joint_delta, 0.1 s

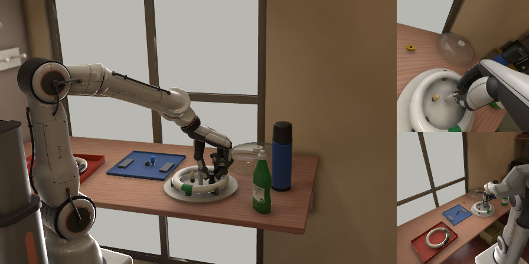R joints 22 -8 123 -29 37 22, 522 -204 822, -1 1 -100, 77 -64 -2, 17, tips 21 47 177, 34 85 178, 9 85 178, -14 57 94, -30 55 85. Torso joints 278. Base. Camera -749 -806 1433, 85 43 -31, 44 -90 -3

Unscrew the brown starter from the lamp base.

R500500500500500498483t500506500i500494500m500494500r500500500l500500500 B500500500
